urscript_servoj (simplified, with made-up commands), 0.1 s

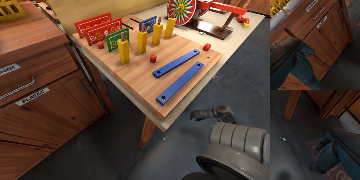R joints -48 13 59 87 87 -77 -101, 42 -586 280, 0 1 -100, 88 48 1, 13, tips 15 27 124, 15 66 125, 6 44 75, -10 40 67. L joints 36 76 7 114 97 -98 2, 421 401 828, 0 0 -100, -88 47 0, 96, tips 15 12 123, 21 -106 124, 4 -106 125, -13 -107 122. Torso joints 21. Base. Head -48 55. Camera 209 -54 1095, 39 -43 -81, -74 -67 0
right: servoj([-0.8363, 0.2325, 1.0270, 1.5154, 1.5129, -1.3497, -1.7571])
right: rq_move(221)
right: set_thumb([0.015, 0.027, 0.124])
right: set_index([0.015, 0.066, 0.125])
right: set_middle([0.006, 0.044, 0.075])
right: set_ring([-0.010, 0.040, 0.067])
left: servoj([0.6243, 1.3289, 0.1309, 1.9848, 1.6866, -1.7037, 0.0308])
left: rq_move(0)
left: set_thumb([0.015, 0.012, 0.123])
left: set_index([0.021, -0.106, 0.124])
left: set_middle([0.004, -0.106, 0.125])
left: set_ring([-0.013, -0.107, 0.122])
set_torso([0.021])
set_base([0.000, 0.000, 0.0000])
set_head([-0.8303, 0.9524])

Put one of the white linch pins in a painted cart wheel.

right: servoj([-0.8504, 0.2307, 1.0341, 1.5384, 1.5202, -1.3545, -1.7426])
right: rq_move(222)
right: set_index([0.015, 0.067, 0.125])
right: set_middle([0.006, 0.043, 0.075])
left: servoj([0.6939, 1.3427, 0.0719, 1.9700, 1.7010, -1.7064, 0.0340])
set_torso([0.006])
